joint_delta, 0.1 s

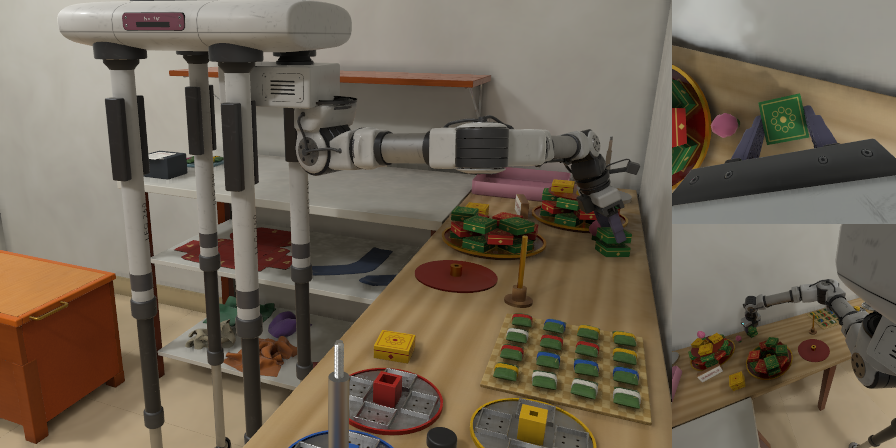R joints 26 97 -97 91 -103 64 49, 861 219 50, 43 16 -89, 36 -93 0, 53. Torso joints 564. Base. Camera 654 -1218 479, -29 91 -30, 95 31 1

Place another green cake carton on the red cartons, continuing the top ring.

R520526523550518520515498 B500500500
